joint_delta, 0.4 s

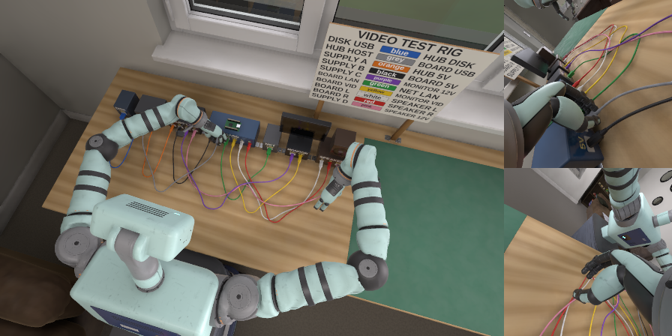R joints 113 93 -91 85 -104 147 -6, 470 -401 903, 0 0 -100, -84 53 0, 30, tips 13 18 104, 20 60 105, 6 61 105. L joints 102 44 -75 68 -78 70 108, 636 28 796, -2 -4 -100, -1 100 -4, 9, tips 14 -27 104, 21 -45 105, 6 -51 105. Torso joints 92. Base. Camera 174 -251 1792, 36 11 -93, 26 -96 -1

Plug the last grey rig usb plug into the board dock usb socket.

R501501500501499501500501t500500500i500500500m500500500 L498512500530494486523491t501480492i497510496m498510495 B500500500
